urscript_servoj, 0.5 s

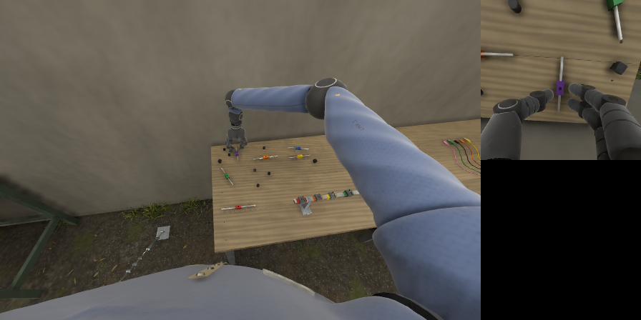R joints 86 -2 -112 61 -69 6 48, 862 151 58, 0 0 -100, -30 95 0, 26, tips 0 -25 177, 15 23 178, -15 23 178. Torso joints 855. Base. Camera 136 10 827, 63 10 -77, 16 -99 0
servoj([1.4993, -0.0340, -1.9498, 1.0657, -1.2012, 0.1081, 0.8311])
rq_move(212)
set_thumb([0.000, -0.025, 0.177])
set_index([0.015, 0.023, 0.178])
set_middle([-0.015, 0.023, 0.178])
set_torso([0.855])
set_base([0.000, 0.000, 0.0000])

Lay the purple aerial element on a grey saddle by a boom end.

servoj([1.4806, -0.0356, -1.9567, 1.0529, -1.1886, 0.0990, 0.8228])
rq_move(211)
set_index([0.015, 0.024, 0.179])
set_middle([-0.015, 0.023, 0.179])
set_base([0.000, 0.000, -0.0003])
